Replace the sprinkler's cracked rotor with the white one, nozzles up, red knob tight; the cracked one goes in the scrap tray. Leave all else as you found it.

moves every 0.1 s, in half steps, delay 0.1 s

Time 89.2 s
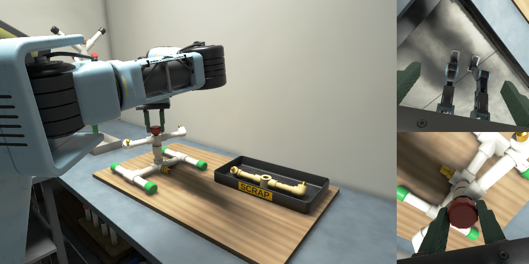C517 R461572475501600500402501519037e503514410 L371553439499600501598501483110e296510452

R498502501499618502500
R500502500501618502500
R500502500501618502500
R500502500501616502500
R498502501501618502500e501496498
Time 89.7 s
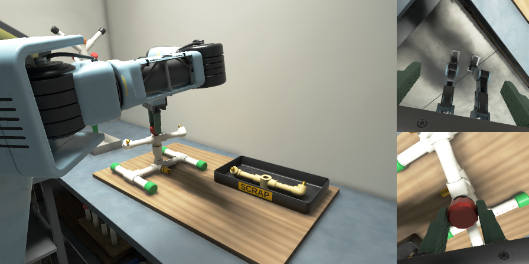C517 R461572475501600500473500596037e503513410 L371553440499600501598501483110e296511452

R498502501501618502500
R498502501501614502500
R500502500501578502500
R500502500501530502500
R500502500500506500500
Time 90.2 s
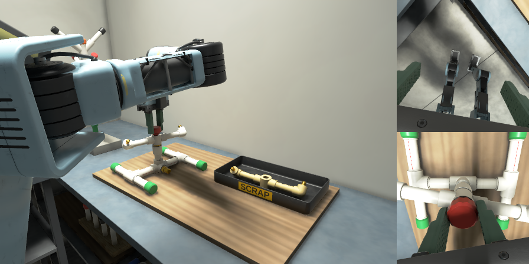C517 R461572475500600500559500581037e503512410 L371553439499600501598501483110e296511452

hold
R500502500500500500512
hold
hold
hold
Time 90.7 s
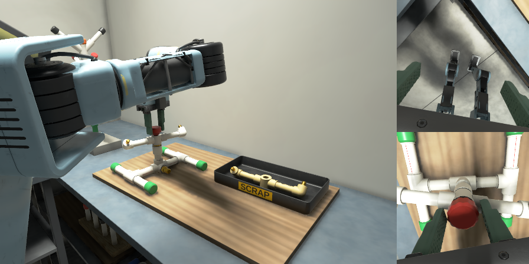C517 R461573475500600500560500580049e503513410 L371553440499600501598501483110e296511452

R500500500500496500500
R500500500500460500500e501496498
R500500500502416499500
R498498501502394499500
R500500500500388500500
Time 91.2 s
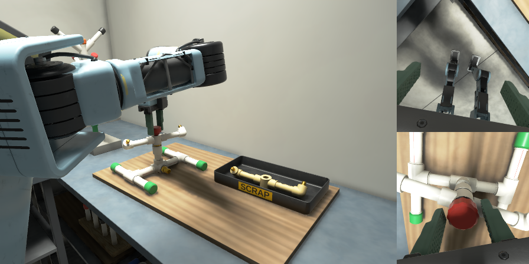C517 R460573475500600501522499598049e503513410 L371553440499600501598501483110e296511452

R501500502500388500500e497500503
R501500502500388500500
R500500500502386499500
R499502498502386499500
R500500500502388499500
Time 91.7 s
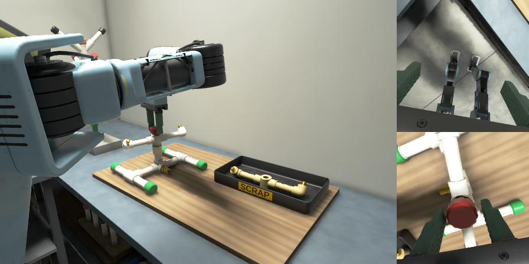C517 R460573475500600500419499558049e503514410 L371553440499600501598501483110e296510452

R500500500500388500500e500498500
R500500500500388500500
R501498502502386499500
R500500500502386499500
R500500500502388499500
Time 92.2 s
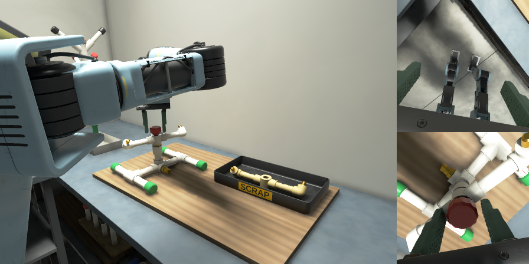C517 R460573475500600500406500467049e503515410 L371553440499600501598501483110e296510452

R500500500500388500500e500498500
R500500500499388498500
R500500500502388499500
R500500500502386499500
R502500499500388500500
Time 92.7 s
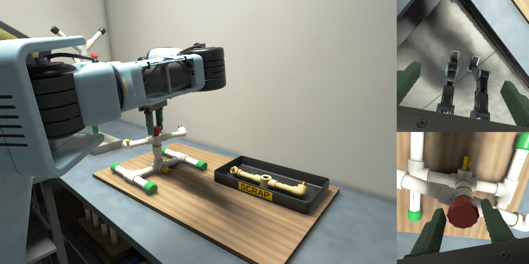C517 R460573475500600501483500401049e503515410 L371553440499600501598501483110e296511452

R500500500500388500500e497496503
R500500500500390500460
R500498500502424499460
R499502498500470500460
R500500500500496500490
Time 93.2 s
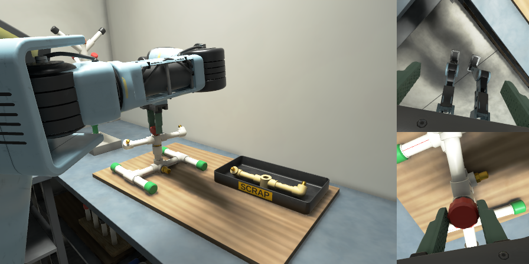C517 R461572475500600500564501423037e503515410 L371553440499600501598501483110e296510452

R500500500500504500490
R500502500500538500490
R500504500500584500500
R500504500500608500500
R500504500498612501500e500496500
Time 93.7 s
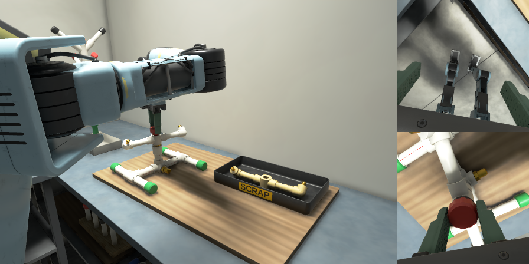C517 R461572475500600501518501402036e503515410 L371553439499600501598501483110e296510452

R500504500498612501500
R500504500498614501500
R500504500499614502500
R500504500499614502500
R500504500499612502500e501494498
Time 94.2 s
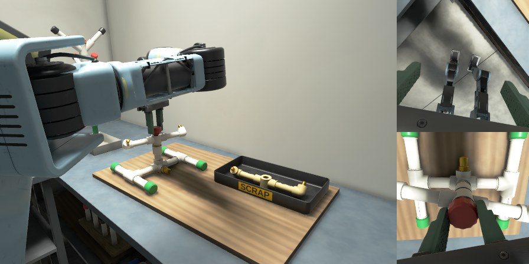C517 R461572475500600501430501429036e503515410 L371553439499600501598501483110e296511452

R500504500499614502500
R500504500499614502500
R500504500499614502500
R500504500499614502500
R500504500501612504500e500496500
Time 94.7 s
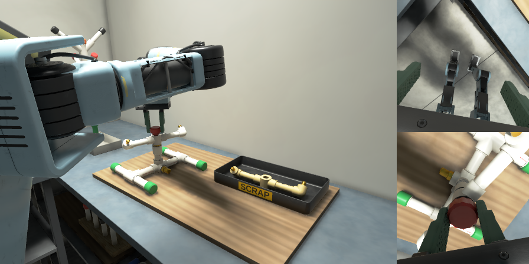C517 R460573475501600500407501537036e503514410 L371553439499600501598501483110e296511452

R500504500501612504500
R500504500501614504500
R500504500501614504500
R500504500501612502500
R500504500501612502500e501494498
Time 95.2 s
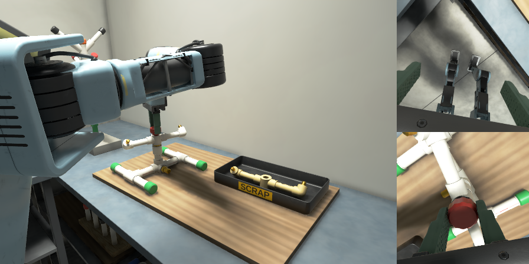C517 R460573475501600500476500597036e503513410 L371553440499600501598501483110e296510452

R500504500501614502500
R500504500501610502512
R500504500501576502500
hold
hold
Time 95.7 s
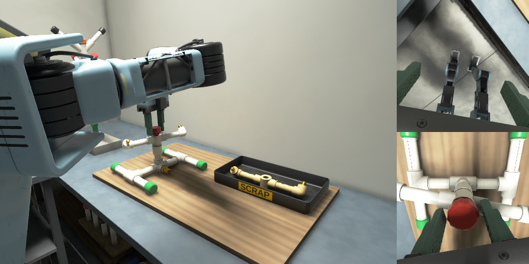C517 R461573475500600500559500581048e503513410 L371553440499600501598501483110e296510452

hold
R500498500500462500500
R500500500502416499500
R500500500502394499500
R500500500500390500500e500498500
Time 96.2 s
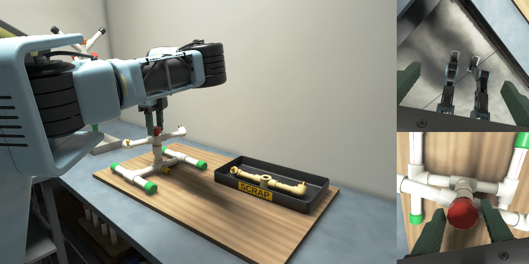C517 R460573475500600501522500597048e503513410 L371553440499600501598501483110e296510452

R501500502499388498500
R500500500502388499500
R500500500502388499500
R502500499502388499500
R500500500500388500500e500498500
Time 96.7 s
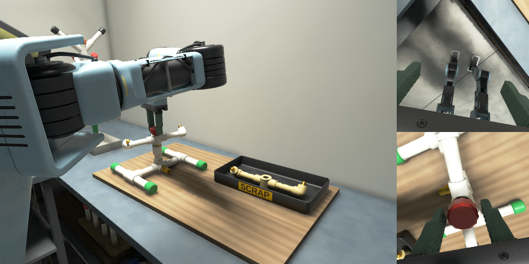C517 R460573475500600500426500568048e503514410 L371553440499600501598501483110e296510452

R500500500500388500500
R500500500502388499500
R500500500502390499500
R500500500502390499500
R500500500500388500500e498498501
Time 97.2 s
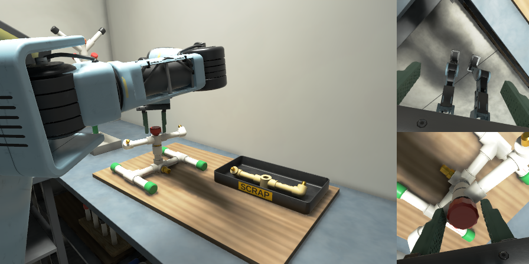C517 R460573475500600500405500470048e503515410 L371553439499600501598501483110e296511452

R500500500499388498500
R501498502502388499500
R500502500500388500500
R500500500500388500500
R500500500502388499500e499498502
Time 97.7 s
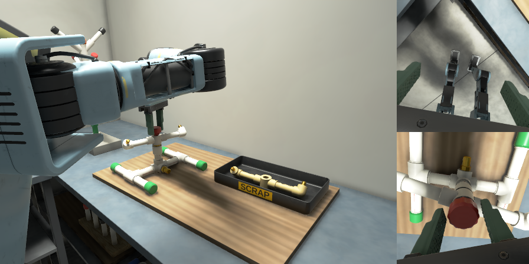C517 R460573475500600500479500402048e503516410 L371553440499600501598501483110e296510452

R500500500502388499500
R499500498500390500500
R499500498500392500460
R501500502502426499460
R501500502500470500460
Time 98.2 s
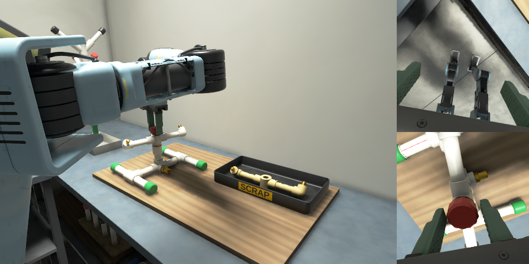C517 R460573475499600500572500430037e503516410 L371553440499600501598501483110e296510452

hold
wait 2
R500502500
R500506500
R500512500500514500500
R500514500500544500500
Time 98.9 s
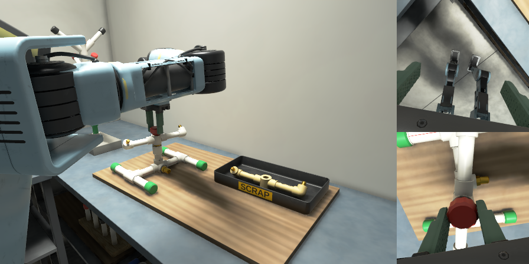C517 R460573475499600500573500432036e503516410 L371553439499600501598501483110e296510452

R500516500500570500500
R500516500500580500500
R500514500500582500500
R500514500498582501500
R500514500498582501500
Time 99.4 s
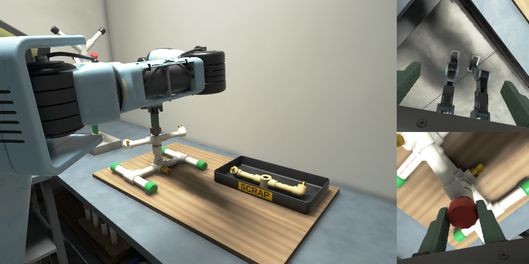C517 R460573475500600501511501401036e503517410 L371553439499600501598501483110e296510452

R500514500498582501500
R500514500498582501500
R500514500498582501500
R500514500498582501500
R500514500499582502500
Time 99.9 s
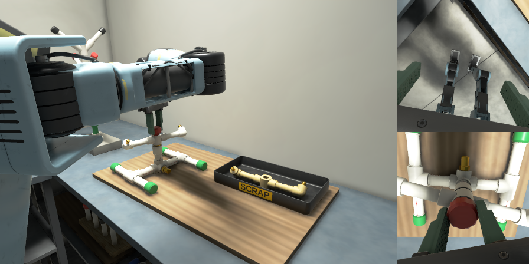C517 R460573475500600501440501420036e503517410 L371553439499600501598501483110e296510452

R500514500499582502500
R500514500499582502500
R500514500499582502500
R500514500499582502500
R500514500499582502500
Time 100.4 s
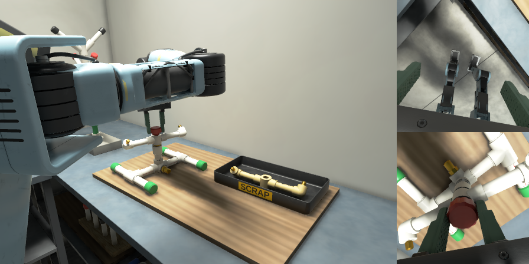C517 R460573475501600501401501484036e503518410 L371553439499600501598501483110e296510452

R500514500497580503500
R500516500499582502500
R500514500499582502500
R500514500499582504500
R500514500499572504500
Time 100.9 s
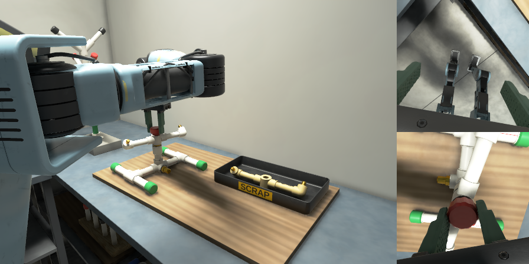C517 R461573475501600501417500556036e503518410 L371553439499600501598501483110e296510452

R500514500499554502500
R500516500499542502500
R500516500499538502500
R500514500499538502500
R500514500499538502500
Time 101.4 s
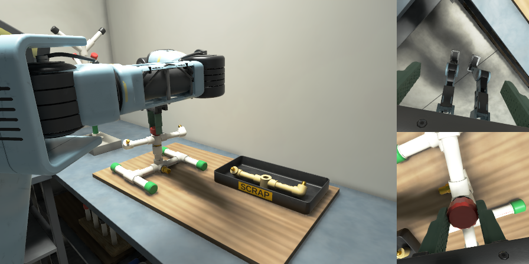C517 R461573475501600500447500585036e503519410 L371553439499600501598501483110e296510452

R500516500501538502500
R500516500501538502500
R500514500501538502500
R500514500501540502500
R500516500499534502500
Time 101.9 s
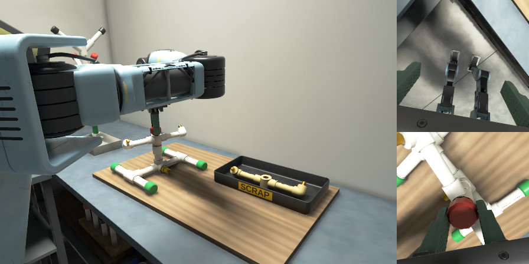C517 R461573475501600500479500598036e503519410 L371553439499600501598501483110e296510452

R500516500499524502500
R500516500501518502500
R500514500500516500500
R501502502500496500500
R501500502498492501500
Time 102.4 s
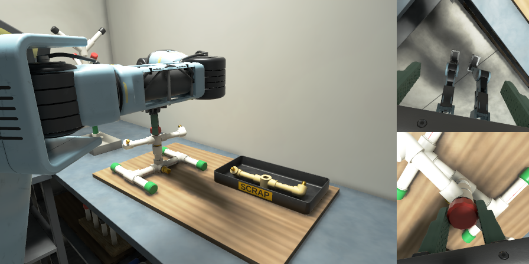C517 R461573475500600501489499599036e503519410 L371553439499600501598501483110e296510452

hold
hold
hold
R500502500500500500524
hold
hold
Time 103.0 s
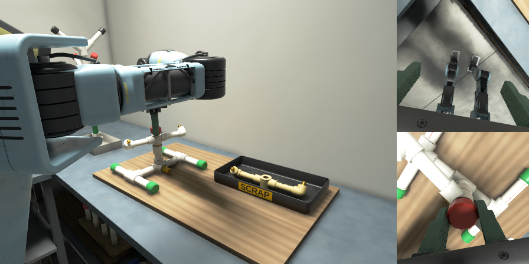C517 R461573475500600501487499599052e503520410 L371553439499600501598501483110e296510452

R500500500498500501500
hold
hold
R499494498500500500505
R499480498
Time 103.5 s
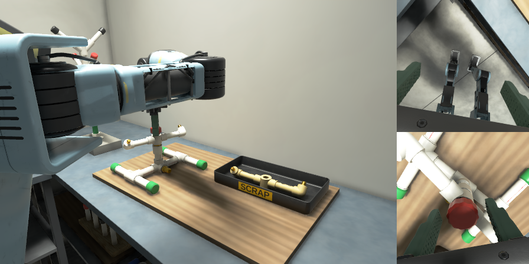C517 R461573475500600500488500599063e503519410 L371553440499600501598501483110e296510452

R499458498500500500517
R493432491
R482418480500500500523
R463428458
R456448448498500501516
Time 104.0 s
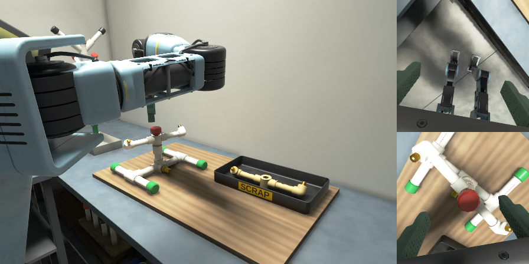C517 R456556470500600500488499599102e503512410 L371553440499600501598501483110e296510452

R465466456
R478482473
R489494489
hold
hold
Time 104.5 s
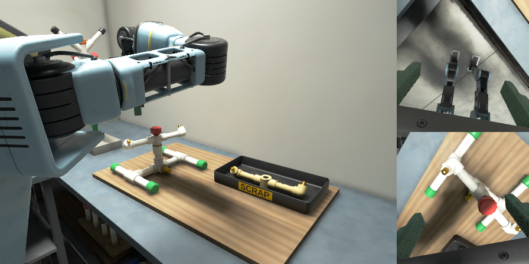C517 R451551464499600500488500599110e504510409 L371553440499600501598501483110e296510452

hold
hold
hold
hold
hold
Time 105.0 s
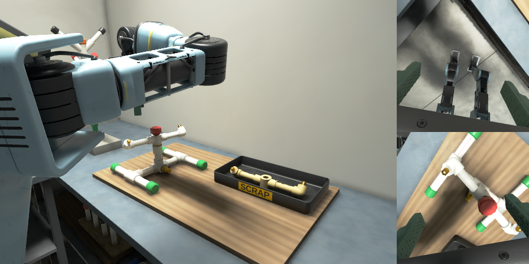C517 R451551464499600500488500599110e504510409 L371553440499600501598501483110e296510452

hold
hold
hold
hold
hold
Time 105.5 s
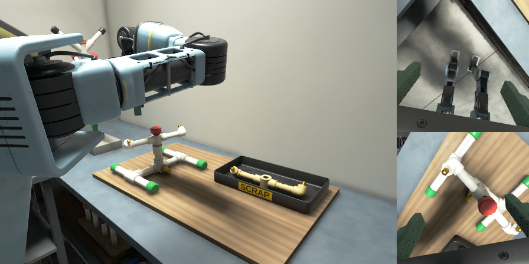C517 R451551464499600500488500599110e504510409 L371553440499600501598501483110e296510452

done
